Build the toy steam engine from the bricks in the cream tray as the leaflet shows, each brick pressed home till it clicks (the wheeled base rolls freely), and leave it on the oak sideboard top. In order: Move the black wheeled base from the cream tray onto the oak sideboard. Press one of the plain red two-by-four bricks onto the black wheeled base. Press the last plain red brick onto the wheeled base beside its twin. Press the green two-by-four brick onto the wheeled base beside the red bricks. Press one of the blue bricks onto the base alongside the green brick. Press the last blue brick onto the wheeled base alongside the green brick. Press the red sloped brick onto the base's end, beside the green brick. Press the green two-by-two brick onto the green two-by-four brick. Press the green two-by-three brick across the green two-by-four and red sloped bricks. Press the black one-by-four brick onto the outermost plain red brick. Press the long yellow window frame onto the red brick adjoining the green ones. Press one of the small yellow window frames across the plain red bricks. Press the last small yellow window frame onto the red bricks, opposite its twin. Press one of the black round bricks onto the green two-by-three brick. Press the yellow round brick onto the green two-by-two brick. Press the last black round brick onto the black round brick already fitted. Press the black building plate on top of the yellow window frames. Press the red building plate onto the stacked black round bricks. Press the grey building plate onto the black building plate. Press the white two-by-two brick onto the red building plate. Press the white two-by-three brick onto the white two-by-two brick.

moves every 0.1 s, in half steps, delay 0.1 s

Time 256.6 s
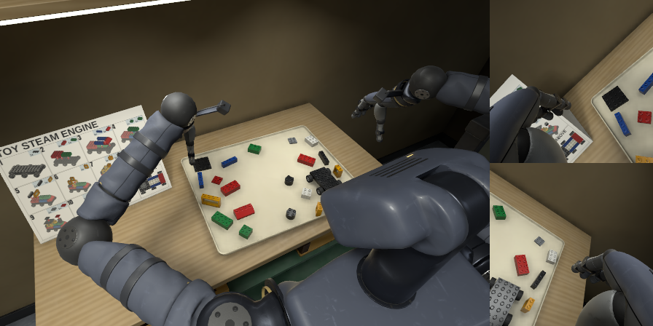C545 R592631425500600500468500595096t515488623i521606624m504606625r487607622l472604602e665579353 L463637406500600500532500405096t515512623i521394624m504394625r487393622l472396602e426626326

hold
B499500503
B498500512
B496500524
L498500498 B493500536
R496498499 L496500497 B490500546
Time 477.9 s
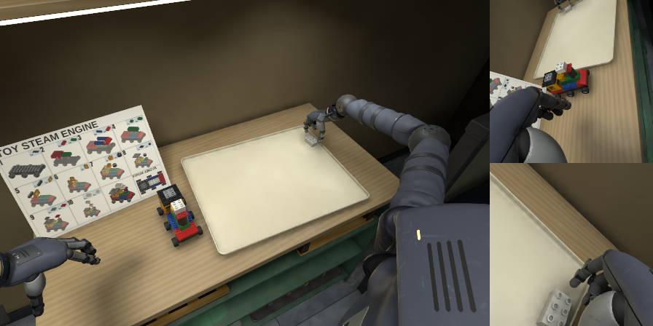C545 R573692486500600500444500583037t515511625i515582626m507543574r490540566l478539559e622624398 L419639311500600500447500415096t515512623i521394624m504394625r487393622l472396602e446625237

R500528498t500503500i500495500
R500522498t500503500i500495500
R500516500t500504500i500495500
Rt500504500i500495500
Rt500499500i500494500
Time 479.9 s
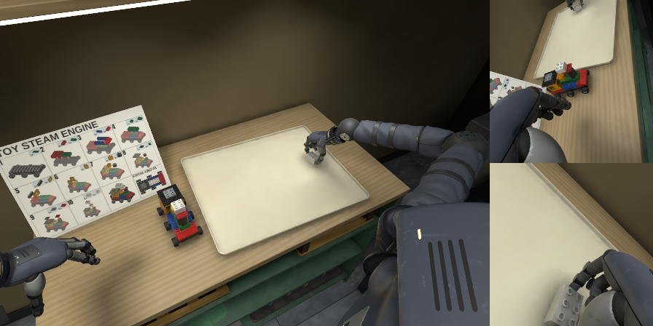C545 R569695458500600500445500583028t515516624i515574625m507545563r490542557l478542551e638619386 L419639311500600500447500415096t515512623i521394624m504394625r487393622l472396602e446624237

R500510500t500511499r499501499
R498508500
hold
hold
hold
Rt500506499i501494499
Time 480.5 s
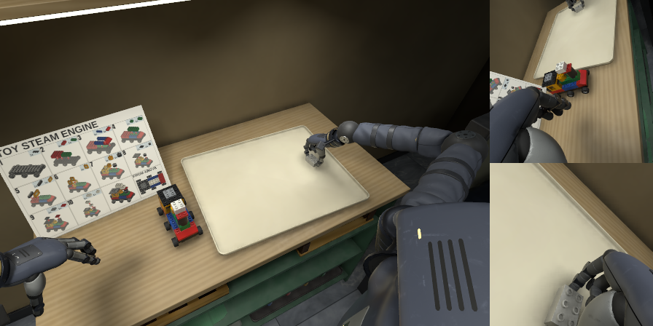C545 R569697458500600500444500583029t515515624i515573625m507545563r490543556l478542551e637620387 L419639311500600500447500415096t515512623i521394624m504394625r487393622l472396602e446624237

Rt500500499i500499500
Rt500498500i500502500
Rt500498500i500503500
Rt500497500i500504500
Rt500495500i500507500m500499503r500499502l500499501
Rt500498500m500500506r501497503l501497503
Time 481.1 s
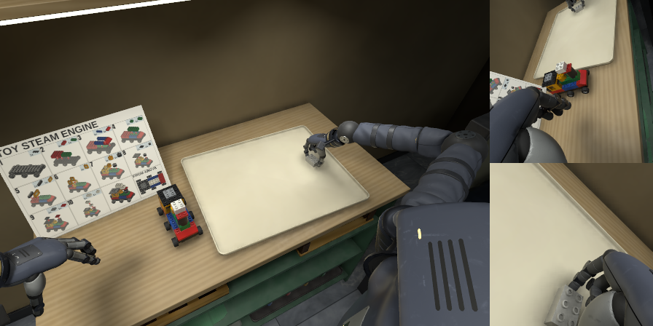C545 R569697458500600500444500583034t515512624i515577625m507545563r490542556l478542551e637620387 L419639311500600500447500415096t515512623i521394624m504394625r487393622l472396602e446624237

Ri500504500m500500506r500498506l500499504
Rm500500506r500499504l500499503
Rm500499505r500500503l501499505
Rr500500502
Rm499500502r500500502l501500504
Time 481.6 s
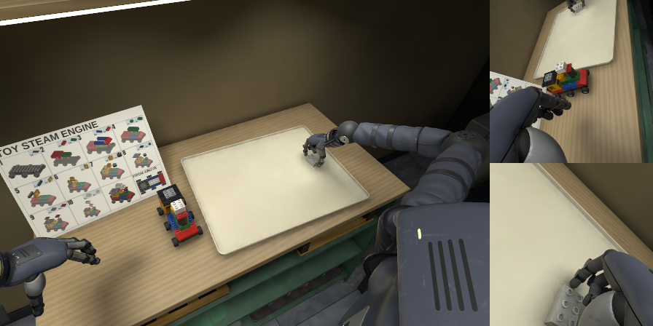C545 R569697458500600500444500583038t515510624i515582625m507543573r490540562l479539557e637620387 L419639311500600500447500415096t515512623i521394624m504394625r487393622l472396602e446624237

Rr500500502l500500502
Rm500500501r500500502
R502488500r500500502
R502470500
R500462500
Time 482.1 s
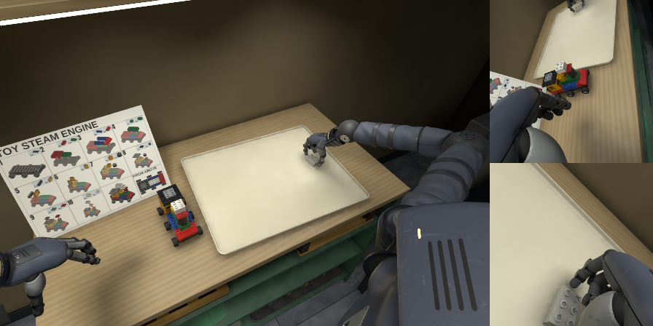C545 R569694458500600500445500583038t515510624i515582625m506543574r490540566l479539560e638619386 L419639311500600500447500415096t515512623i521394624m504394625r487393622l472396602e446624237

R500468500
R500480500
hold
hold
hold
R502498498500480502500t500503500i500497500
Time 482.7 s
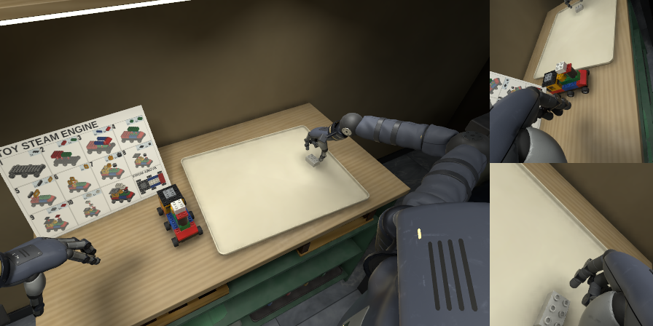C545 R569689458500600500445500583038t515510624i515582625m506543574r490540566l479539560e639619385 L419639311500600500447500415096t515512623i521394624m504394625r487393622l472396602e446624237

R501496496500460502500t501508500i501493500m500500498r500501498l500501499
R505496495500448500500t500503500i500498500m500501500r500501500l500501500e502518500
R505496495500438498500i500501500m500500501r500500501
R503494494500432500500t500498500m500500501l500500501
R503494494500428500500
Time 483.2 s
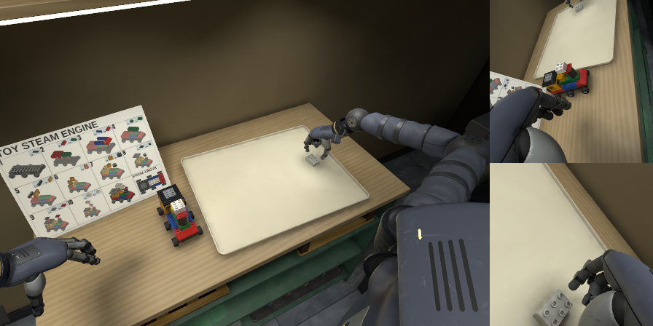C545 R570688457500600500415500552033t515514624i515580625m506544574r490540566l478540559e638623386 L419639311500600500447500415096t515512623i521394624m504394625r487393622l472396602e446624237

R503494494500426500500
R503496494500426502500
R503496494500426500500
R503496494500428500500
R503496496500432500500
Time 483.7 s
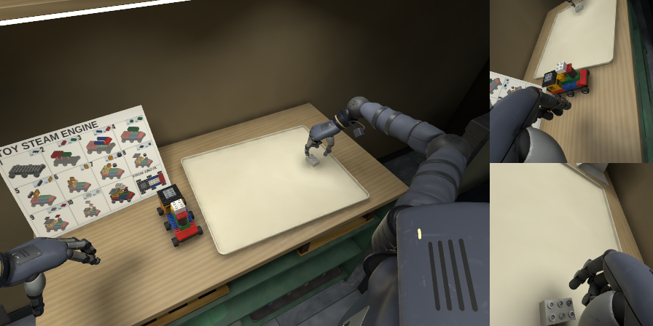C545 R571687455499600500401499486034t515514624i515580625m506544574r490540566l478539560e628626394 L419639311500600500447500415096t515512623i521394624m504394625r487393622l472396602e446624237

R503498496500440500500
R503500496500454498500
R502500498500470498500
R502500498500484498500
hold
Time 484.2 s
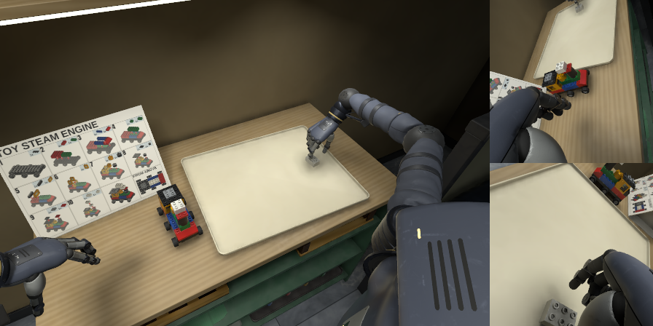C545 R571686454499600500416499445034t515514624i515580625m506544574r490540566l478539560e619625400 L419639311500600500447500415096t515512623i521394624m504394625r487393622l472396602e446624237

hold
R500520500500500500500t500503500i500498500
R500540500t500505500i500495500
R500542500t500505500
R500532500t500504500i500495500
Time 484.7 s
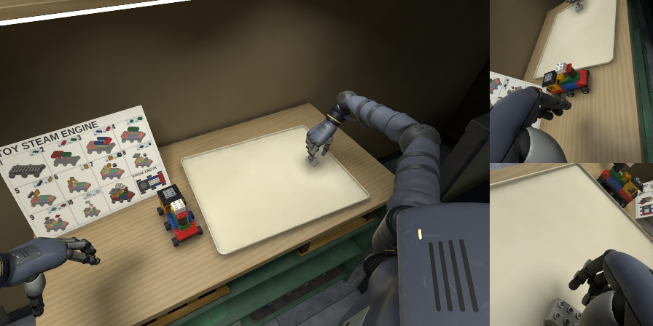C545 R572692454500600500417500444029t515517624i515577625m506544574r490540566l478539560e617626401 L419639311500600500447500415096t515512623i521394624m504394625r487393622l472396602e446624237

R500522500t500503500i500495500
R500514498t500503500i500495500
Rt500503500i500495500
R500502500t500503500i500495500
Rt500503500i500495500
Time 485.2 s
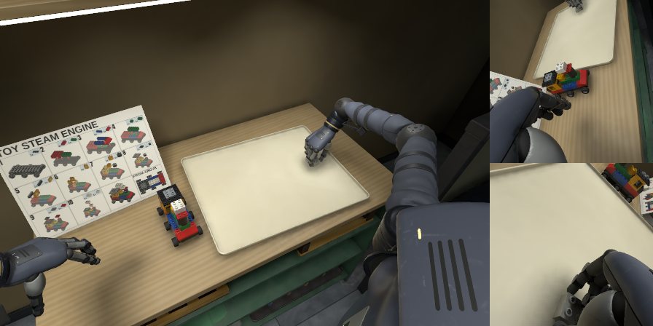C545 R571697454500600500417500444020t515522624i515570625m506543574r490540566l478539560e616626401 L419639311500600500447500415096t515512623i521394624m504394625r487393622l472396602e446624237

Rt500503500i500495500
Rt499500500i500499500
Rt500510498i501490497m500500499r500500499l501500499
Rt502521495i503479493m500500497r500500497l501500497
Rt503529490i504472488
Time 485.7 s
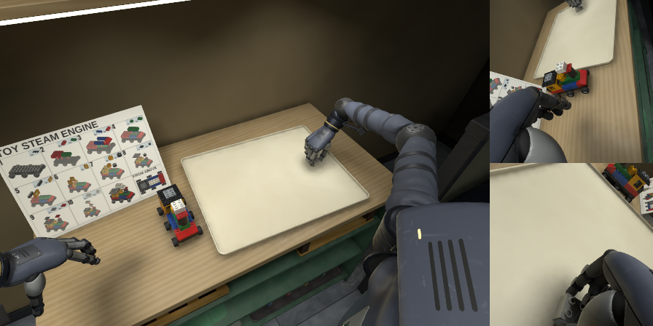C545 R572697454500600500417500444016t515523624i515566625m506544574r490540566l479539559e616626401 L419639311500600500447500415096t515512623i521394624m504394625r487393622l472396602e446624237

Ri505473489m500500497r500500497l500500497
Rt503529490i498472488m500500497r500500497
Rt510527491i487475488m500500497r500500497l500500498
Rt515525492i489473487m500500497r500500497l501501498
Rt517527491i497471487m500500497r500500497l501501498
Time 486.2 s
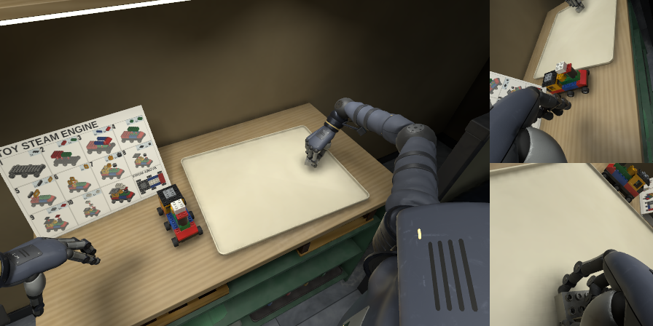C545 R572697454500600500417500444013t509527623i522565625m506544568r490540561l479540555e616626401 L419639311500600500447500415096t515512623i521394624m504394625r487393622l472396602e446624237

R498494498i500472488m500500497l500501498
R487470492t506529490i502473489m500500497r500501498l500500498
R471446481
R443436463t497529490m500501498r500501498l500501498
R421436447t501529490i493470486r499501499
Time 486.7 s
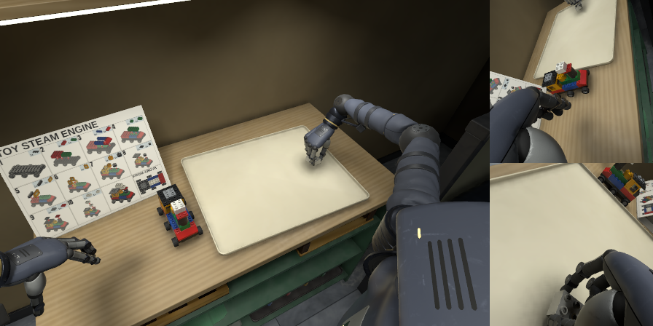C545 R567689451500600500417500444014t519525624i530563625m507544564r490541558l479541552e620625400 L419639311500600500447500415096t515512623i521394624m504394625r487393622l472396602e446624237

R406444439500502500500t508529489i490470485m500501499r499501499
R402452438
R399458436t507529490i503473489r500502499
R397462436t500529490i505475490
R397466436500502500500
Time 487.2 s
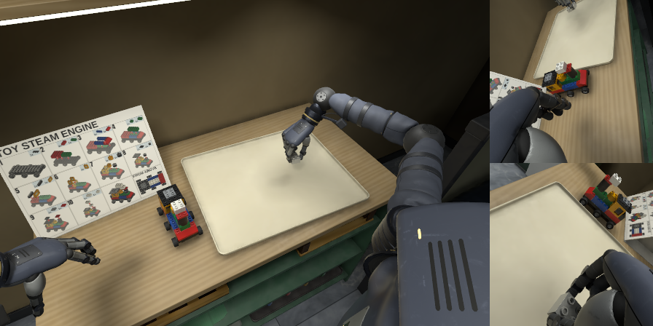C545 R541675435500600500416500445014t525525624i516564625m507545563r490543556l478542551e617624401 L419639311500600500447500415096t515512623i521394624m504394625r487393622l472396602e446624237

R397470434t496528490i502473488
R397472434i498470487
R397474434
R397476434500502502500t505528490i499470487
R395476433t503528490i505473489
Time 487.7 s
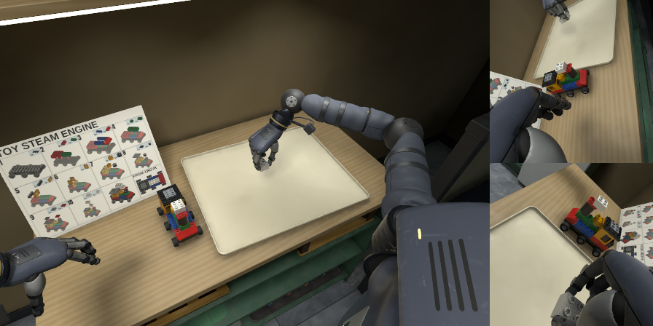C545 R512667417501600500416501446015t521525624i515565625m507545563r490543556l478542551e602623407 L419639311500600500447500415096t515512623i521394624m504394625r487393622l472396602e446624237

R395478433e421468514 Le498500500
R395480433500502500500t498528490e415464511
R397480434i501471488e410472505
R397488434e405480500
R395488434500502502500e404482494
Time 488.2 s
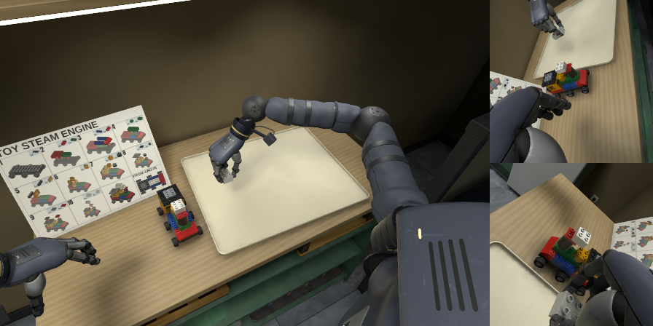C545 R483662399501600500415501447015t520525624i521565626m507545563r490543556l478542551e578616409 L419639311500600500447500415096t515512623i521394624m504394625r487393622l472396602e446625237

R397490434e400482486
R404494437e409486481
R414498444500502502500t504528490i499470487e417490478
R441506461
R465510478
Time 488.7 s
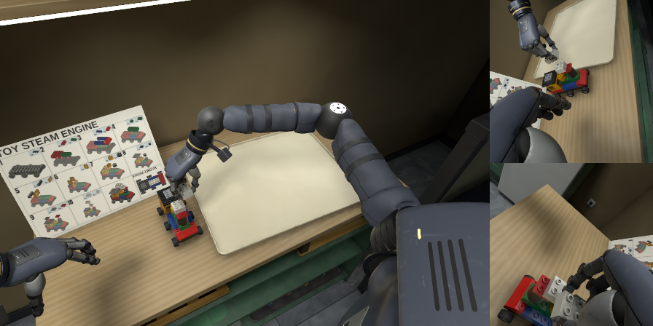C545 R457660382501600500414501448015t518526624i518566626m507545563r490543556l478542551e554613404 L419639311500600500447500415096t515512623i521394624m504394625r487393622l472396602e446624237

R485508492i504472488
hold
hold
Rt499528490i505473489
R500498500500498500500
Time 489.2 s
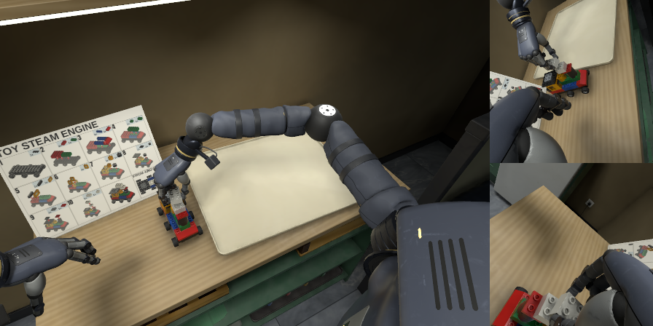C545 R454662381500600500414500449015t521526624i515565625m507545563r490543556l478542551e552613404 L419639311500600500447500415096t515512623i521394624m504394625r487393622l472396602e446624237

R500500500502490502500
R500502502504480503500t499528490i501471488
R500504502504476503500
R500504502504478503500
R500502502502486502500t506527490i497470486
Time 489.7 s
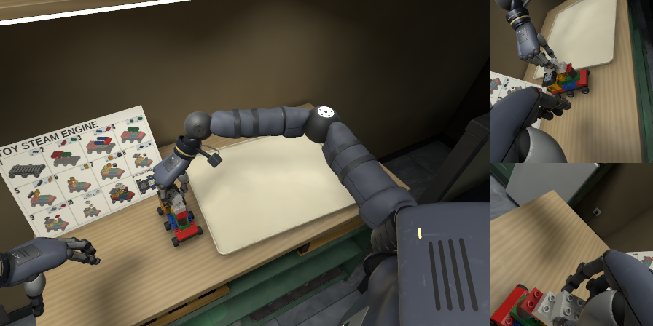C545 R454662381498600503423500437014t514526624i524565626m507545563r490543556l478542551e550616403 L419639311500600500447500415096t515512623i521394624m504394625r487393622l472396602e446624237

hold
Rt509527490
Ri502472488
R500500500500502500500
R500500500500512500500t500529490i505474490
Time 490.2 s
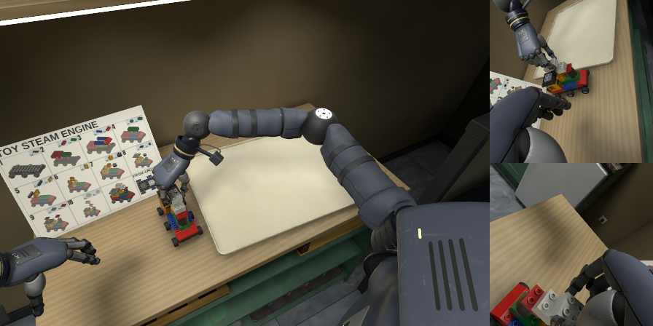C545 R454662382497600503425500434015t522525624i515565625m507545563r490543556l478542551e550616403 L419639311500600500447500415096t515512623i521394624m504394625r487393622l472396602e446624237

R502498500498524502500
R502498500498530502500e521484505
R502498500498530502500t498528491i505473489
R500500500498518502500
hold
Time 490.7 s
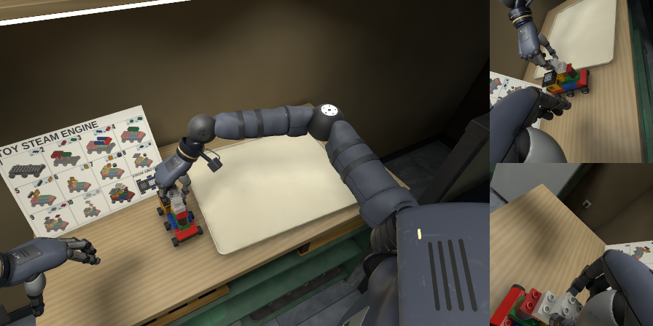C545 R454662382496600503412498452015t521525624i515565625m507545563r490543556l478542551e554613404 L419639311500600500447500415096t515512623i521394624m504394625r487393622l472396602e446625237

Rt497528490
R500500500500500500500
hold
R500498498502488498500
R500500498504476498500i505471488
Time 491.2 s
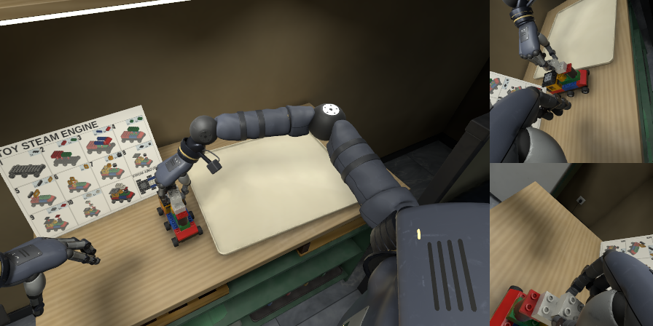C545 R454662382496600503412498452015t518525624i515565625m507545563r490543556l478542551e554613404 L419639311500600500447500415096t515512623i521394624m504394625r487393622l472396602e446625237

R498500500504472498500
R500500500504472498500
R500498500502482498500
hold
R500500500
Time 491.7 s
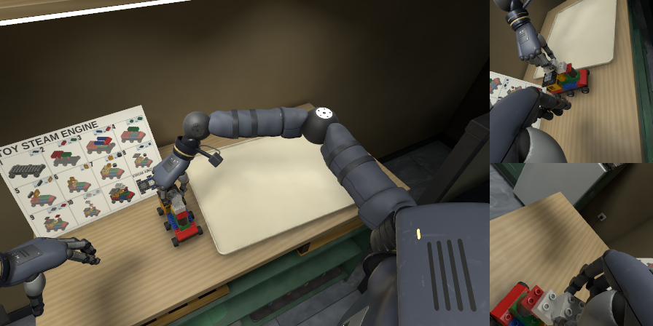C545 R454662382498600504424501434015t516525624i518565625m507545563r490543556l478542551e550615403 L419639311500600500447500415096t515512623i521394624m504394625r487393622l472396602e446625237

hold
R500500500500502500500
R502500500498514500500
R502498500496526502500e517488506
R502498500496530502500
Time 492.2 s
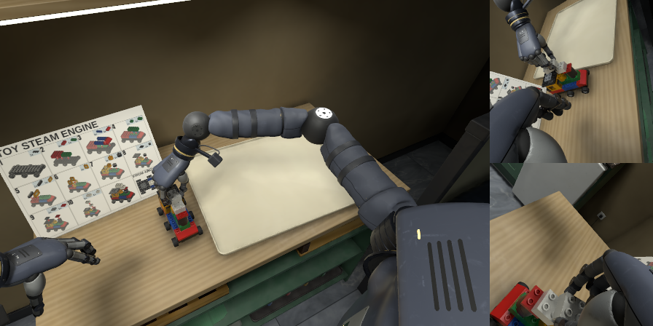C545 R454663381498600504420501440015t515525624i518565625m507545563r490543556l478542551e552614404 L419639311500600500447500415096t515512623i521394624m504394625r487393622l472396602e446625237

R504500500496528502500t504528490
R502500500496518502500
hold
hold
hold
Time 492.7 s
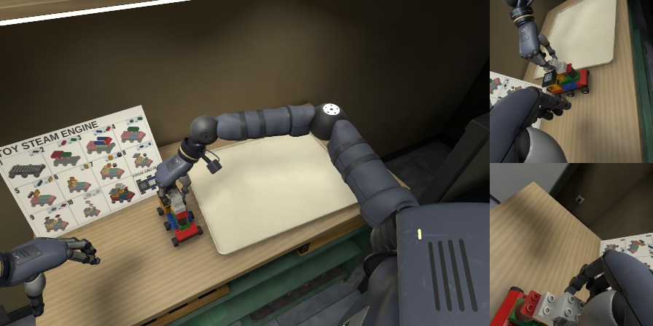C545 R454662381496600501411497454015t516525624i518565625m507545563r490543556l478542551e555613405 L419639311500600500447500415096t515512623i521394624m504394625r487393622l472396602e446625237

R500502500500500498500
R500504500502498498500
R500504500502498498500t505528490
R500506500
hold
